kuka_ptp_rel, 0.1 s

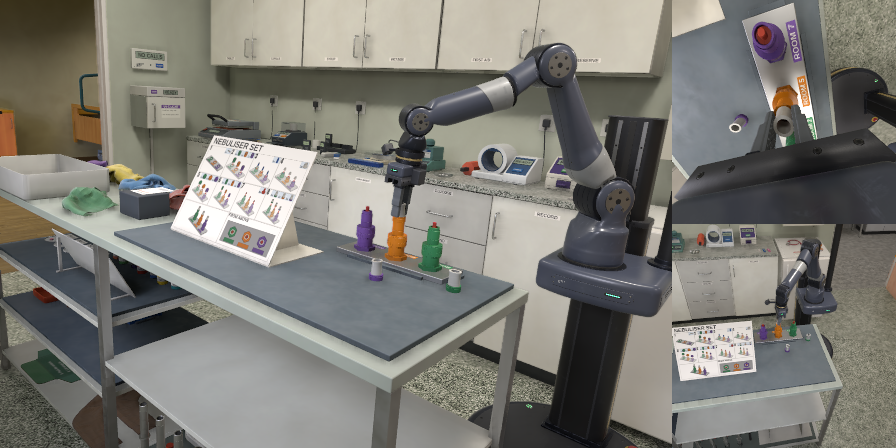R joints 42 38 72 -4 66 48, 439 -360 148, 1 -10 -100, -100 -4 -1, 24. Torso joints 499. Base. Camera 1486 324 421, -74 -63 -25, -66 75 6

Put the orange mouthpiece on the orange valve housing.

PTP_REL {A1 -0.12, A2 -0.25, A3 0.05, A4 -0.01, A5 0.20, A6 0.11}
GRIP(22.7)
